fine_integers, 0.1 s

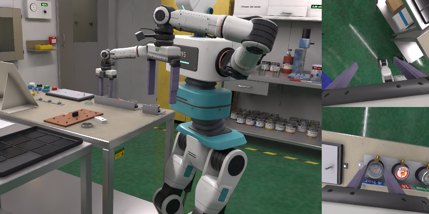R 179 -748 46, -1 0 -100, -49 87 0, 59. L 382 219 272, 0 0 -100, 0 -100 0, 128. Base. Camera 952 1119 512, -52 -82 -25, -85 52 5
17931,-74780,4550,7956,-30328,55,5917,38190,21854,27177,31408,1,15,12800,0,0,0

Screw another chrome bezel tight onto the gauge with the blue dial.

17929,-74806,4456,794,-31408,111,4876,38203,21854,27127,31410,8,4,12800,1,3,4
